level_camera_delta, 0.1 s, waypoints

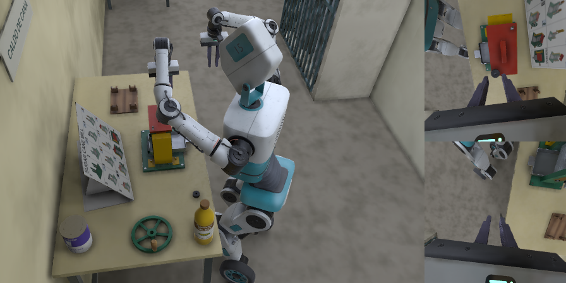R 50 1165 1598, 0 100 0, -99 0 -15, 24. L -170 1173 1369, 0 100 0, -98 0 -21, 39. Base. Camera 2251, 3 73 68, 100 -4 0

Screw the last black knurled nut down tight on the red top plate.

R500500500 L500500499500500500500 B500500465
